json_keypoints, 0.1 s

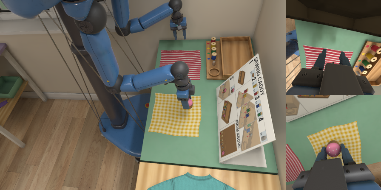R 411 -218 105, 14 -3 -99, -13 -99 2, 47. L 348 289 91, 10 0 -99, 99 1 10, 45. Base. Camera 432 -854 1026, -21 58 -79, 98 15 -15
{"right": {"points": [393.7, -213.7, 224.0, 415.4, -184.8, 104.8, 406.4, -251.0, 105.8]}, "left": {"points": [336.2, 289.2, 210.1, 380.6, 289.5, 93.9, 315.9, 289.1, 87.4]}, "base": [0.0, 0.0, 0.000]}

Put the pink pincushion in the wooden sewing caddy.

{"right": {"points": [419.6, -162.7, 223.2, 444.3, -138.5, 104.4, 428.8, -197.3, 104.7]}, "left": {"points": [336.2, 289.3, 210.0, 380.7, 289.5, 93.9, 315.9, 289.1, 87.3]}, "base": [0.1, 0.1, 0.000]}
